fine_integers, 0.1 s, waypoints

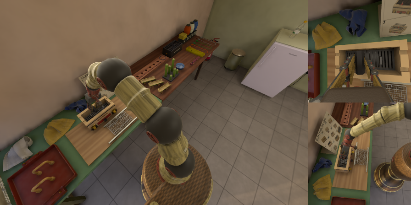R 732 164 157, 23 29 -93, 14 -95 -26, 29. Base. Camera 34 145 953, 43 -38 -82, -66 -76 0
73153,16406,15693,-28285,-1576,-3681,2916,0,0,0

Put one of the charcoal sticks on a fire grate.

73153,16406,14193,-28285,-1577,-3676,2252,-6,-16,0
